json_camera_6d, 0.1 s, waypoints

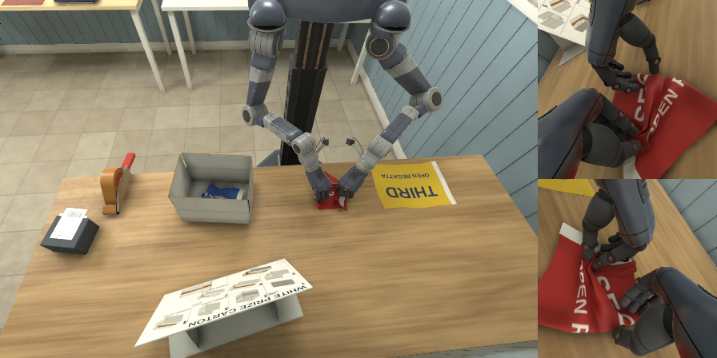R 204 51 1072, -4 54 84, 66 65 -38, 28, tips 15 26 125, 21 68 125, 4 68 126, -13 69 122, -28 70 109. L 303 48 1081, -3 54 84, 75 -54 38, 1, tips 17 -35 125, 22 -52 126, 3 -50 126, -13 -47 122, -28 -49 109. Base. Camera 1745, 3 -54 -84
{"right": {"position": [0.204, 0.051, 1.072], "rotation": [0.750, -0.540, 0.381, 0.660, 0.645, -0.384], "gripper": 0.028, "thumb": [0.015, 0.026, 0.125], "index": [0.021, 0.068, 0.125], "middle": [0.004, 0.068, 0.126], "ring": [-0.013, 0.069, 0.122], "little": [-0.028, 0.070, 0.109]}, "left": {"position": [0.303, 0.048, 1.081], "rotation": [-0.661, -0.641, 0.391, 0.750, -0.545, 0.375], "gripper": 0.001, "thumb": [0.017, -0.035, 0.125], "index": [0.022, -0.052, 0.126], "middle": [0.003, -0.050, 0.126], "ring": [-0.013, -0.047, 0.122], "little": [-0.028, -0.049, 0.109]}, "base": [0.000, 0.000, 0.000]}

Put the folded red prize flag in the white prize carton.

{"right": {"position": [0.203, 0.043, 1.062], "rotation": [0.778, -0.512, 0.364, 0.627, 0.669, -0.399], "gripper": 0.044, "thumb": [0.015, 0.017, 0.125], "index": [0.021, 0.076, 0.125], "middle": [0.004, 0.077, 0.126], "ring": [-0.013, 0.077, 0.122], "little": [-0.028, 0.078, 0.109]}, "left": {"position": [0.303, 0.049, 1.081], "rotation": [-0.667, -0.636, 0.388, 0.745, -0.549, 0.379], "gripper": 0.000, "thumb": [0.016, -0.054, 0.119], "index": [0.020, -0.040, 0.122], "middle": [0.004, -0.045, 0.124], "ring": [-0.013, -0.047, 0.122], "little": [-0.027, -0.049, 0.109]}, "base": [0.000, 0.000, 0.000]}
